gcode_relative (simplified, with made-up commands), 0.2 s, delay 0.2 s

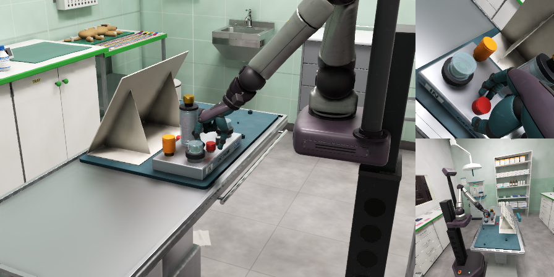R 382 187 75, 0 1 -100, 98 17 0, 38, tips 16 20 124, 24 73 125, 6 73 125, -10 40 60, -22 40 54. Base. Camera -77 1448 635, 32 -87 -37, -94 -35 0

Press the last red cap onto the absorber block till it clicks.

G91 G1 X-1.7 Y-2.6 Z14.5 A-0.1 B0.0 C1.5 S37.5
M100 (ring) 0.3 -0.3 1.0
